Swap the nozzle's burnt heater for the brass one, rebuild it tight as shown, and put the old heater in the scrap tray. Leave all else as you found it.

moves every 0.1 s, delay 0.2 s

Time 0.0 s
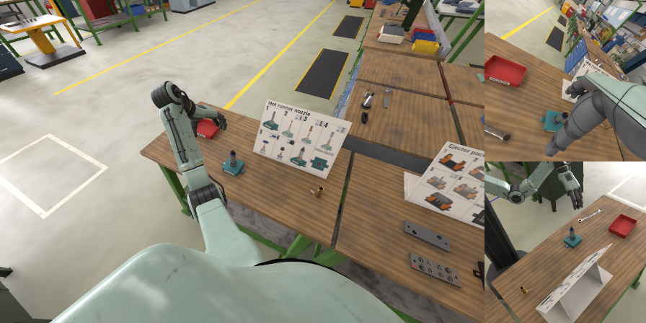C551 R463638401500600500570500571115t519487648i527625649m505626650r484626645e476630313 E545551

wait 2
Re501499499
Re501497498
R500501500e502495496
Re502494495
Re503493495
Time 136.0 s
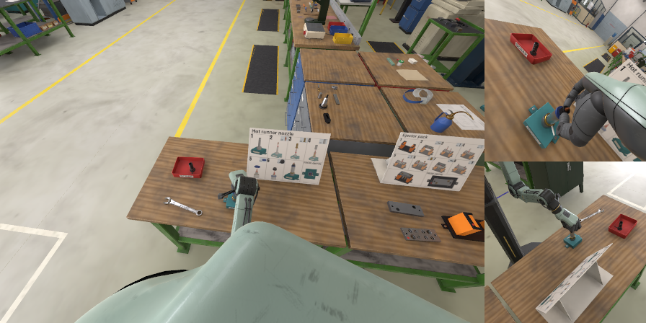C552 R494704363499600500485500599005t522537628i525570631m508554576r487551568e493669251 E438552

R499501498500530499500
R499501497500530500500
R499500497500531500500
R498501498499534499500
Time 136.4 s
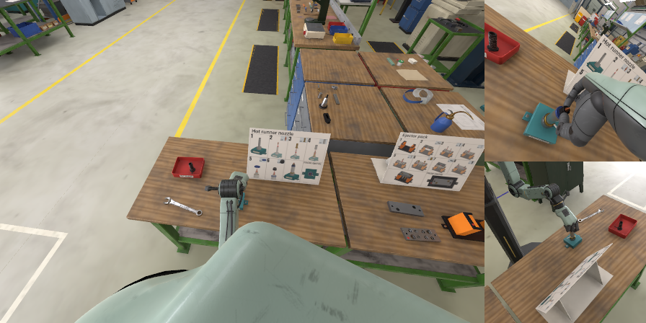C552 R495704362500600500531500595006t522537628i525570631m508554576r487552567e491669249 E438552

R498501498499536499500
R498500498499537500500
R497500498499539500500
R497500498499541499500
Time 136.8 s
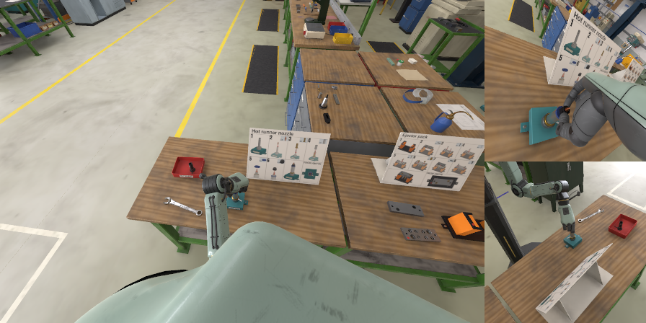C552 R494704361500600501574500567006t522537628i525570631m508554576r487552567e488668255 E438552

R497500499499542499500t501504498i501492496
R497500499499531500500t500502499i500496498
R498500499499514500500t500499500i500500501
Ri500501500
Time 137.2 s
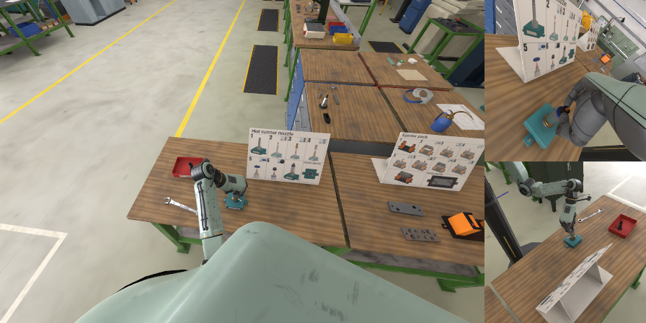C552 R494705361500600501599500512006t522537628i525570631m508554576r487552567e483664270 E438552

Rt500499500
R499500500499487500500t500499500i500501499
R500500501499469500500t500498500i500502500
R501500501500460500500t500494500i500506499m500499502r500499502
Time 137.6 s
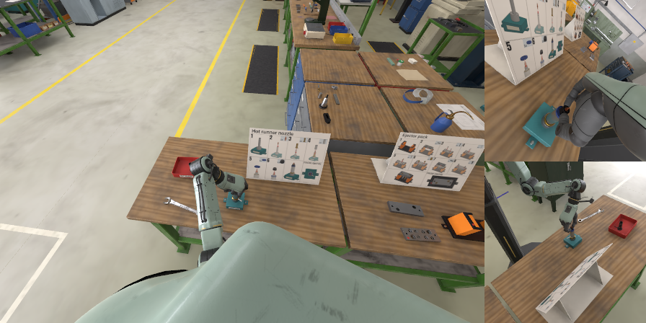C552 R494704361500600501600500499008t522536629i524572632m508554576r487552567e483663274 E438552

R501500500501459500500t500494500i499510498m500499507r500497507
R501500500501460500500t500497500r500497508
R501500501501462500500t500501500i499503499m500500507r500498508
R501500502501465500500i499499500m500500507r500499506
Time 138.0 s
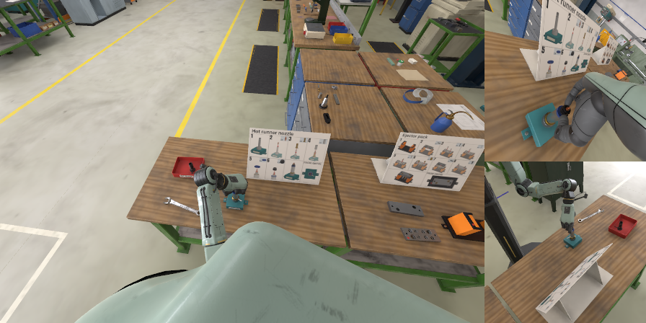C552 R494705361500600499586501551016t522531629i524579631m508553578r487551570e487667261 E438552

R501500502501467501500t500502500m500499506
R501500501501468501500r500500502
R501499501501469500500m500500502r500500501
R500499501501469500500
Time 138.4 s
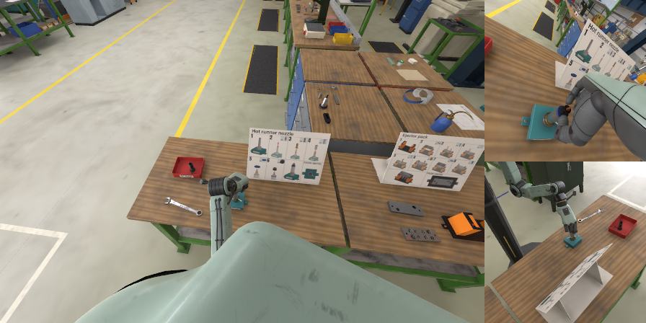C552 R494705362500600499547501589016t522531629i523581630m508553588r487548579e490669250 E438552

R500500502500469501500
R500500502500469501500i500499500
R500500501500469501500
R500500501500469501500
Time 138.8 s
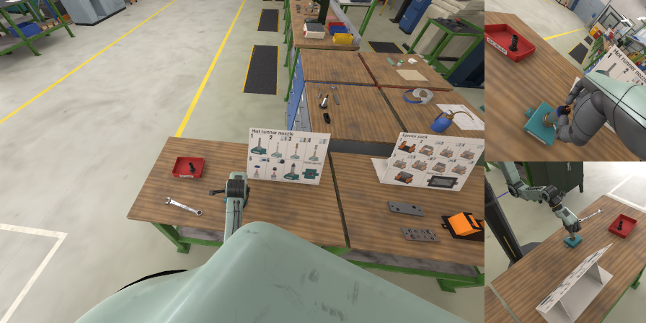C552 R494705362501600499500501600015t522532629i523581630m508553589r487548579e493669250 E438552

R499500501500467501500
R499500501500465500500
R499500501500463500500
R499500501499460501500t500502500i500498500
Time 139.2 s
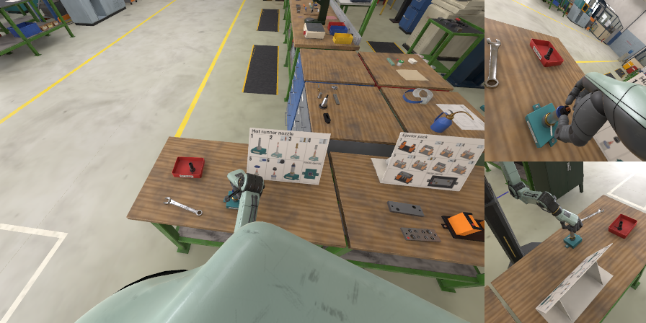C552 R494705363500600500452500588015t522532629i523580630m508553590r487548579e496668257 E438552

R498500501499458501500t500504500i500495500
R499499501499458500500t500504500
R498499500499457500500t500501500i501495500
R498499499498461500500t500497500i501495500
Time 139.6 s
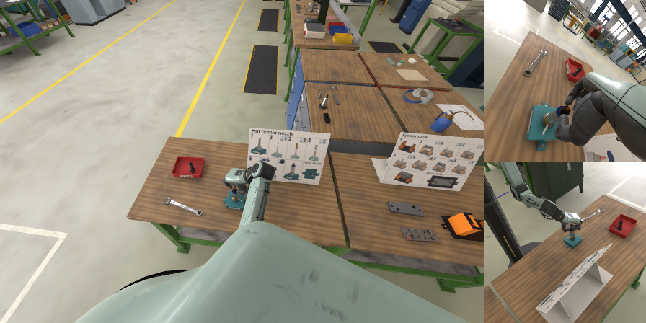C552 R493705363500600501411500545012t522534629i523578630m508553590r487548579e501663272 E438552

R499499499498477500500t500497500i501495500
R499499500499493500500i500495500
Ri500498500
Rt500502499i500499499m500500499
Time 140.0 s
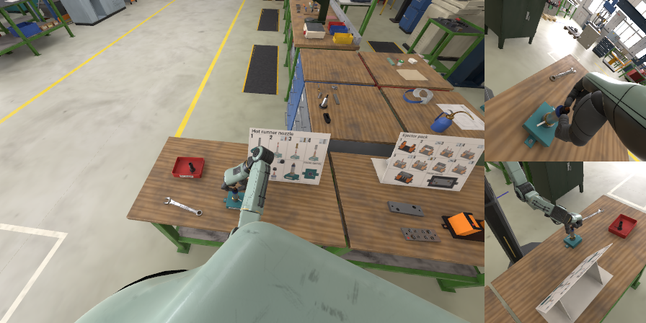C552 R493705363500600500400500493010t522533629i524572630m508553590r487548579e503656286 E438552

Rt501505498i501497498m500500497r500500497
R501500500500506500500t501507498i501494497m500500496r500500496
R501500500500522500500m500500496
R502500500500536500500t500506498i501493497m500500496r500500497
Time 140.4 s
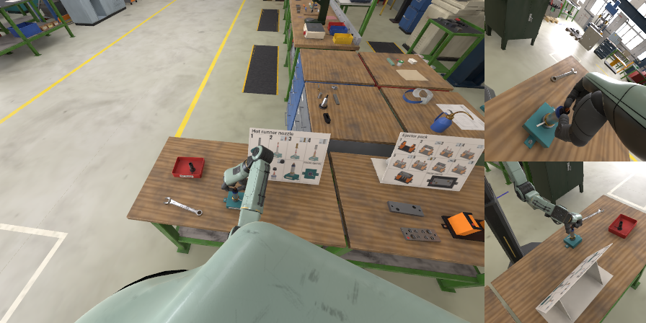C552 R492704363500600500400500493008t522535628i524571630m508553588r487548579e503656287 E438552

R502500499500542500500t500506498i501493497m500500496r500500497
R502500499500543500500m500500496r500500497
R501501499500542500500m500500496r500501497
R501501499500540500500m500500496r500501497
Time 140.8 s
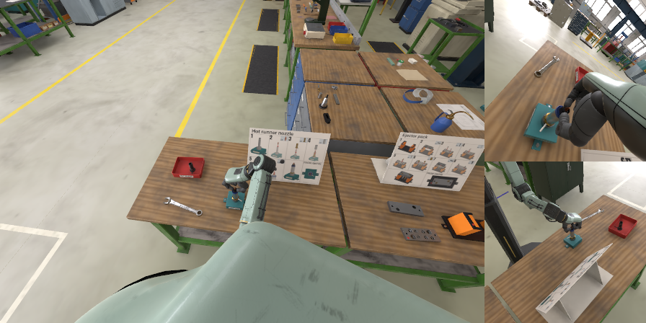C552 R493704363500600500408500539005t522537628i524570630m508553583r487548574e501662275 E438552

R501501498501538499500
R501501498501536499500m500501497r500501497
R500501498500533500500
R500501498500532500500
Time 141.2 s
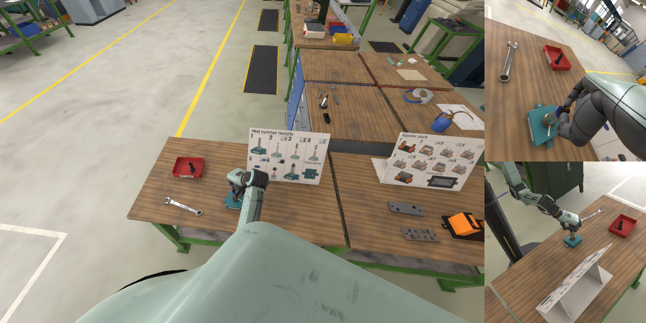C552 R494704363499600499442500582005t522537628i524570630m508553579r487549571e496668259 E438552

R500501498500531499500r500502499
R500501498500531499500
R499501498500531499500
R499501498500530499500
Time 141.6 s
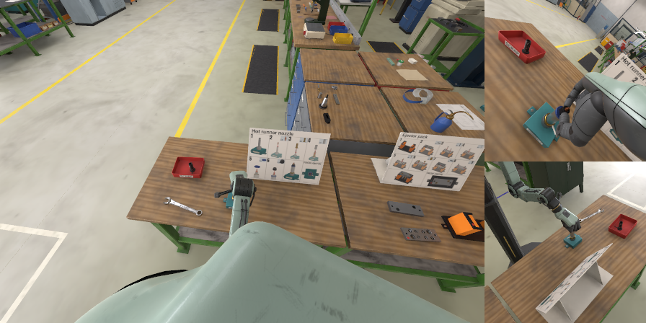C552 R494704363499600500496500600005t522537628i524570631m508554576r487551568e493669250 E438552

R499501498500531499500
R499501498500532499500
R498501498499533500500
R498501498499534500500
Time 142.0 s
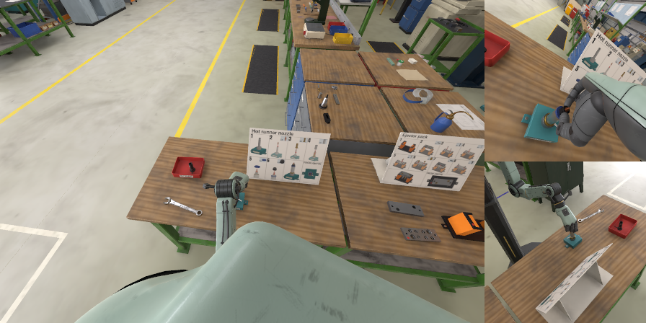C552 R494704362500600500542500591005t522537628i524571631m508554576r487552568e491669249 E438552

R498501498499537499500
R498501498499539499500
R497501498499541500500
R497500499499542500500
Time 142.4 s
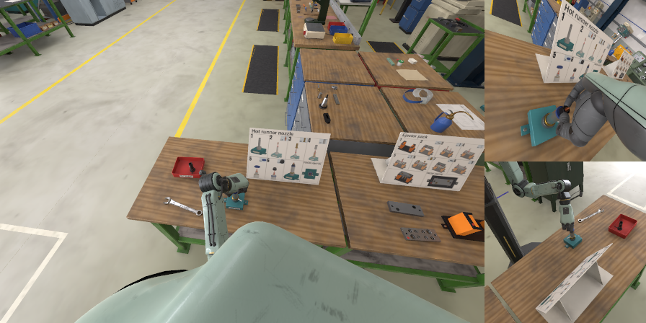C552 R494705361500600501582500557005t522538628i524571631m508554576r487552568e487668258 E438552

R497500499498531500500t500502499i501496498
R498500500498514500500t500499500i500499500
R499500500499504500500i500501500
Rt500499500
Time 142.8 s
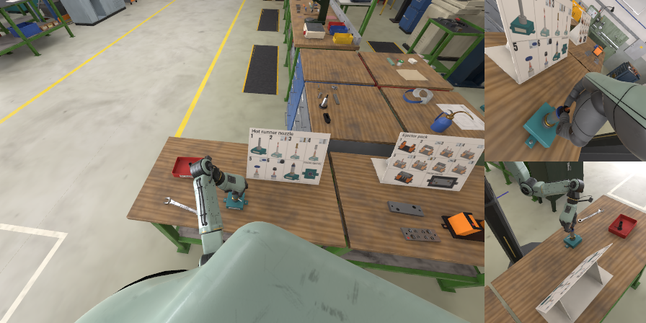C552 R494704361500600501600500507005t522538628i524571631m508554576r487552568e483663273 E438552

R499500500499489500500t500499500i500501500
R500501501499470500500t500498500i500501500
R501501500500459500500t500495500i499505499m500500501r500499501
R502499500501459500500t500495500i499509499m500499506r500498505
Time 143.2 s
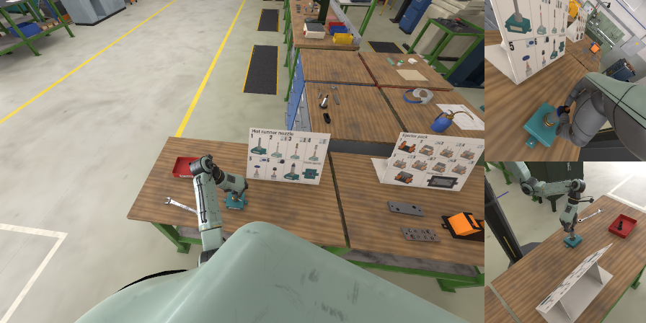C552 R494704361500600501600500502008t522536628i524573631m508554576r487552568e483663273 E438552

R501499500501461500500i499509499m500498509r500497508
R501500501501463500500t500500501i499504500m500498509r500497508
R501501502501464500500i500499500m500500507r500499506
R501500502501466500500r500500504
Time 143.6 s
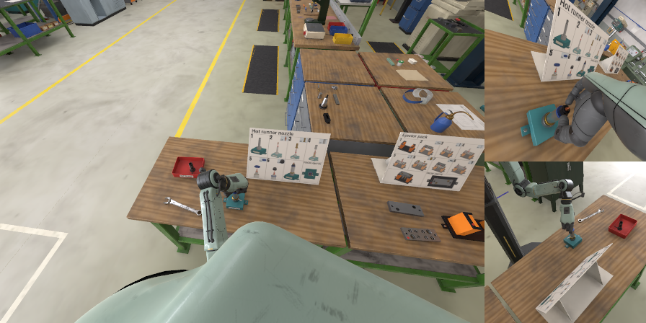C552 R494704361500600499582501557016t522531628i523580630m508553580r487550571e488668258 E438552

R501500501501469500500
R500500501501470501500m500500501
R500500501500469501500r500500501
R500499501500469500500
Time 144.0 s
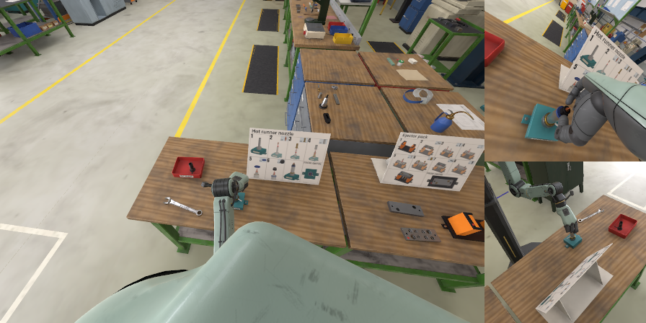C552 R494705362501600499542500591016t522532629i523581630m508552588r487549579e491669249 E438552

R500500502501470501500
R500500501500469501500
R500500501500468500500
R500500502500467501500
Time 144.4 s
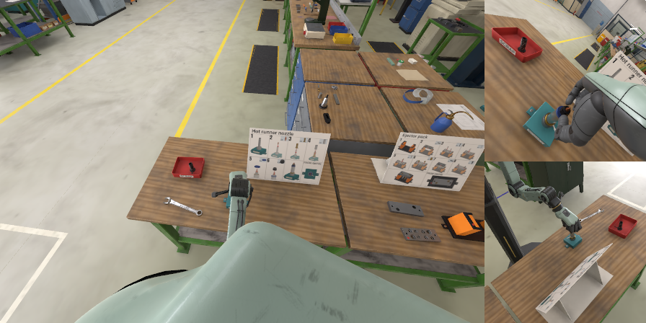C552 R494705362500600500490500599015t522532629i523581630m508552589r487549580e493669250 E438552

R499500501499465501500
R499500501499464501500
R499500501499461500500t500504500i500497501
R498500501499459500500t500505500i500495501
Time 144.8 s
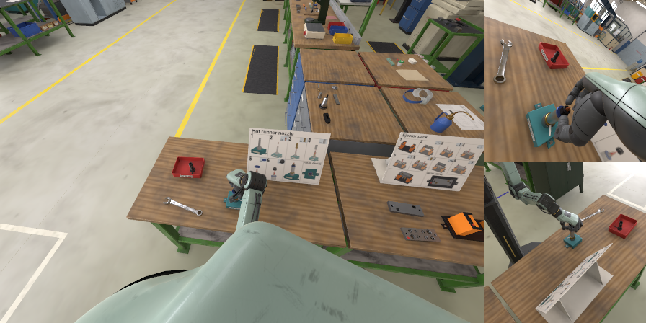C552 R494705363501600500442500581015t522532629i523581630m508552589r487549580e497667260 E438552

R498499500499457501500
R498499500499455501500t500498499i501494499
R498499500499463500500i501494499
R499499500499481500500i501494500
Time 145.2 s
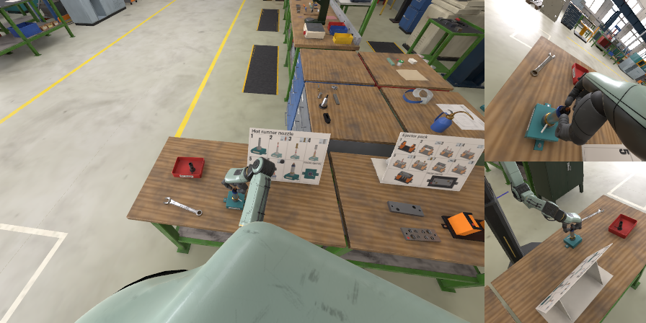C552 R493705363500600501405500531010t522535629i523576631m508552589r487549580e502662276 E438552

Rt500499500i500495500
Ri500500499
R501500499499500500500t500503499i500498498m500500499r500500499
R501500500t501505498i501496497m500500496r500500496
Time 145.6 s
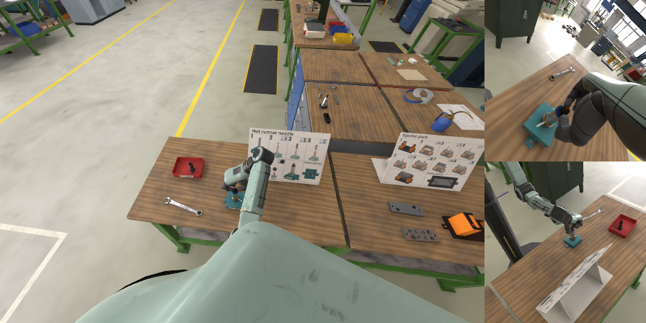C552 R493705363500600501400500497010t522532628i524570631m508552589r487549580e503657285 E438552

Rt501507498i501494497
Rm500500496r500500496
R501500500500511500500t500505499i501492497m500500496r500500497
R501500500500530500500m500500496r500500497
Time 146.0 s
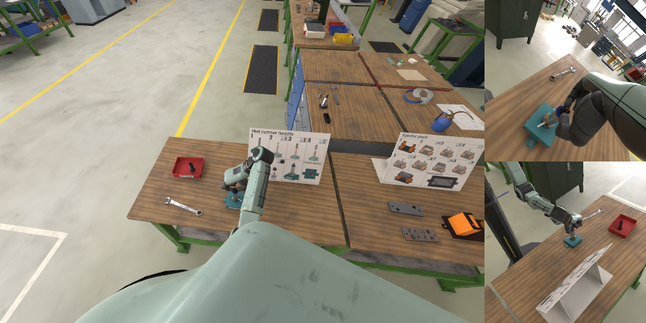C552 R493705363500600500400500497006t523536627i524570630m508552586r487549577e503657286 E438552

R502500500500542500500t500505498m500500496r500500497
R502501499500544500500m500500496r500501497
R502501499501543500500m500500496r500501497
R501501499501541500500
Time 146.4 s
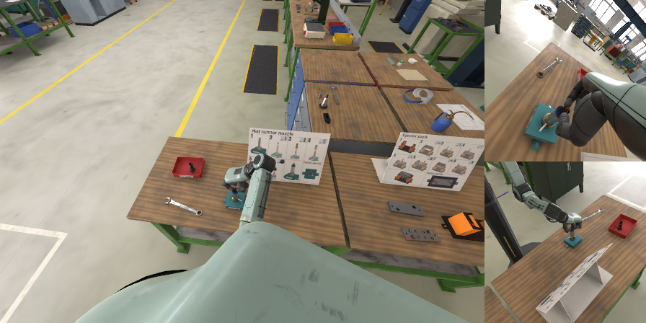C552 R493704363500600499406500535005t523537628i524570631m508552581r487549573e502662276 E438552

R501501498500538499500m500501498r500501497
R501501498500536499500
R501501498501534500500
R500501498501533500500m500501499r500501499
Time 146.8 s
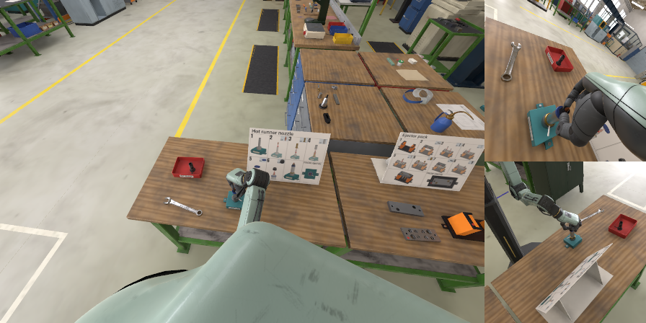C552 R494704363500600499445501583005t522537628i524570631m508553577r487550569e497667260 E438552

R500501498500532499500
R500501498500531499500
R500501498500530500500
R500501498500530500500
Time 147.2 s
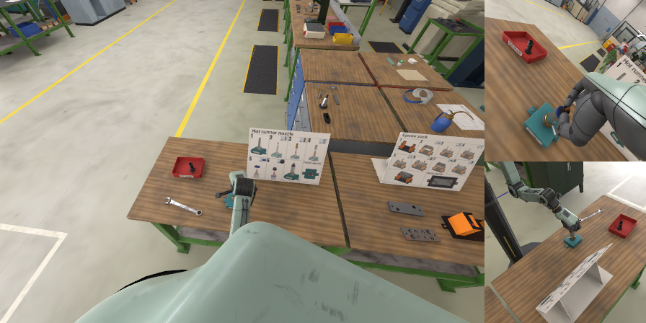C552 R494704363500600500493500600006t522537628i524570631m508554576r487551567e493669251 E438552

R499501497500531499500
R499501498500531499500
R499501498500532500500
R498501498500534500500
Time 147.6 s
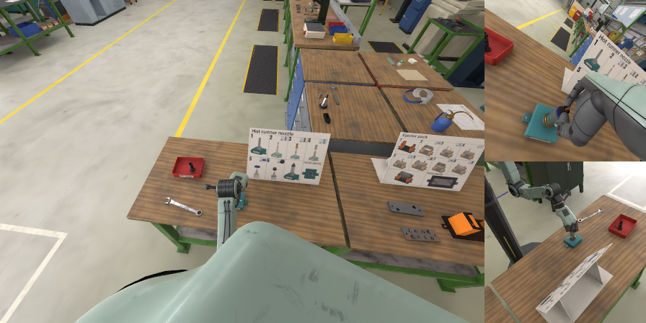C552 R495705362500600500538500592006t522537628i524570631m508554576r487551567e491669249 E438552

R498501498499536499500
R498501498499538499500
R498501498499540500500
R497501498499543500500
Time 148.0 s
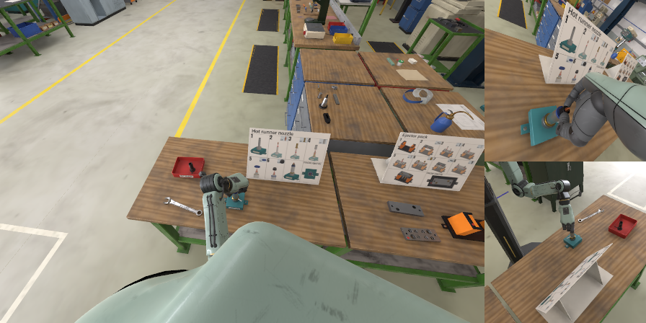C552 R494705361500600501579500561006t522537628i524570631m508554576r487551567e488668257 E438552

R497500499499537500500t500503499i501495498
R498500499499520500500t500501500i500499500
R498500499499507500500t500499500i500501500
R499500499
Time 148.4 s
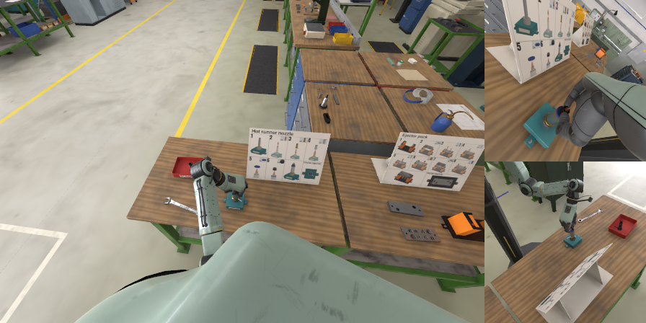C552 R494705361500600501600500505006t522538628i524571631m508554576r487551567e483664272 E438552

R500501500499493500500t500498500
R500501501500476500500i500500499
R501500500500463500500t500496500i499504499
R501499500500459500500t500494500i499509499m500499506r500498505
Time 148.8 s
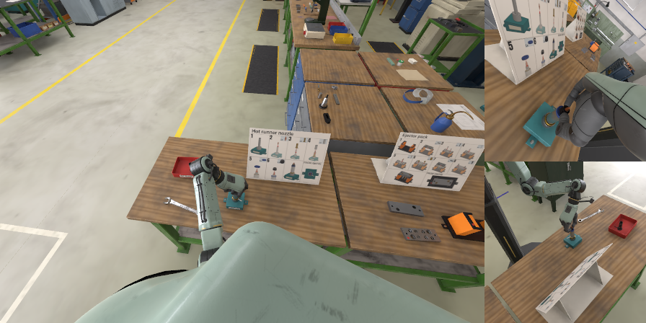C552 R494705361500600500600500504008t522536628i524573631m508554576r487551567e483663273 E438552

R501499500501460500500t500496500i499510499m500499507r500499506
R501500501501462500500t500499501i499505500m500500507r500499508
R501500502501464500500t500501500i500501500m500500507r500499507
R501500502501465500500i500498500m500499506r500499506
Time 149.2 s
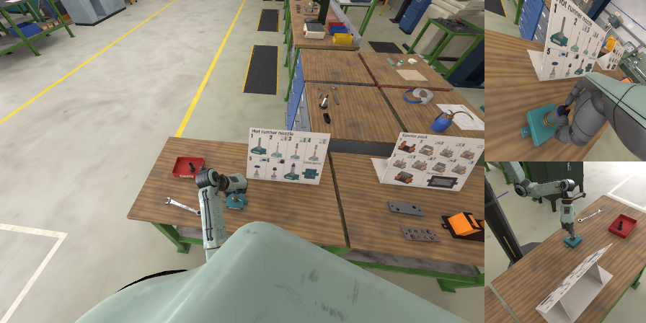C552 R494705361500600499585501552016t522531628i523579630m508553579r487550570e487668259 E438552

R501500501501467501500t500501500m500499505
R500499501501469501500
R500500501501469501500
R500500501501469501500
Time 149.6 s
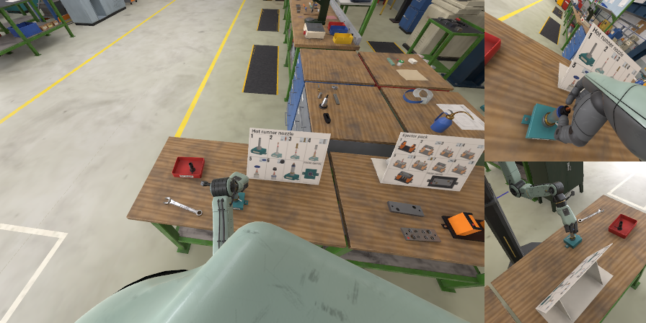C552 R494705362501600499545501589016t522531628i523581630m508553588r487549579e491669250 E438552

R501500502501469500500
R500499502500469500500
R500500501500469501500
R500500501500468501500
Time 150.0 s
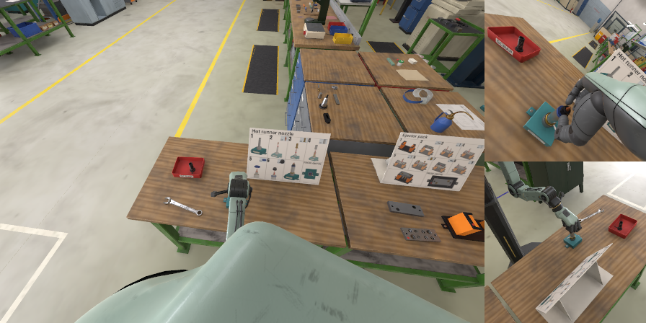C552 R494705362501600500493500600015t522532629i523581630m508552589r487549579e493669250 E438552

R499500501500466501500
R499499502500463501500
R499500501499461500500
R499500501499459500500t500503500i500496500
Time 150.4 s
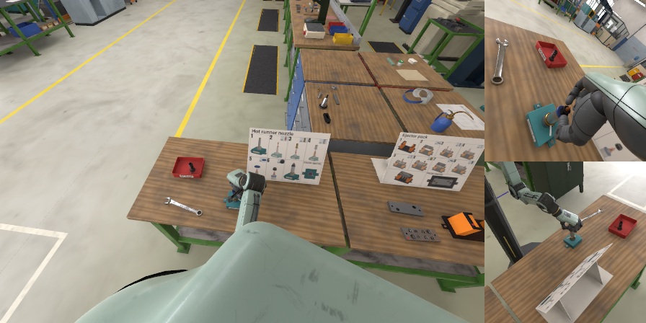C552 R494705363500600500445500584015t522532629i523581630m508552589r487549579e496668258 E438552

R498499501499458501500t500504500
R498499500499457501500i500495500
R498499500499457500500t500501500i501495500
R499499500499470500500t500497500i501495500
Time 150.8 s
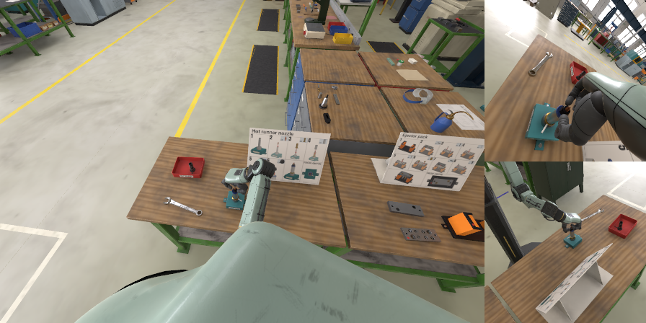C552 R493705363500600501407500536012t522534629i523578630m508552589r487549579e502662275 E438552

R499499500499488500500i501495500
Ri500495500
Ri500495500
Rt500501500i500500499
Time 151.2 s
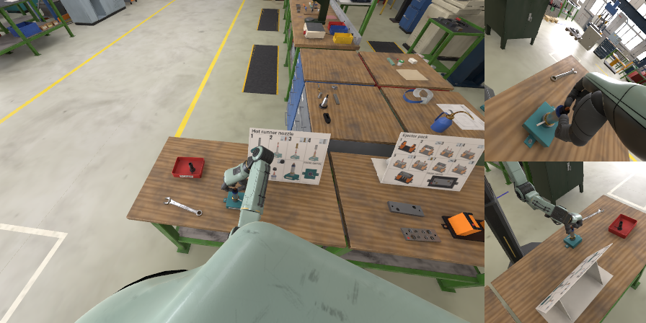C552 R493705363500600501400500493010t522534629i524573630m508552589r487549579e503656287 E438552

R501500500499502500500t500503499i500498498m500500499r500500499
R502500500499515500500t501506498i501496497m500500496r500500496
R502500500500532500500t501507497i501494497
R502500499501541500500m500500496r500500496
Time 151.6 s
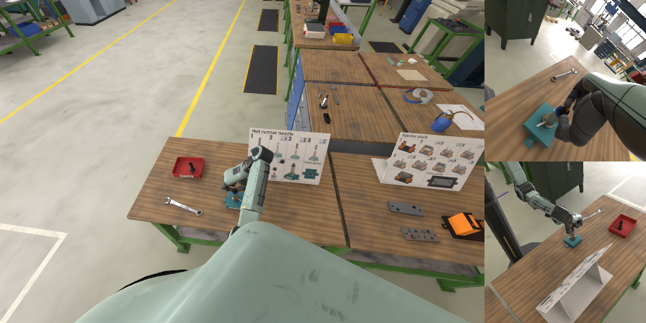C552 R493705363500600500400500494009t522534629i524571630m508552589r487549579e503656287 E438552

R502500498501543500500t500506498i501492497m500500496r500500497
R502500498500543500500m500500496r500500497
R501500498500541500500m500500496r500501497
R501500498500539500500m500500496r500501497
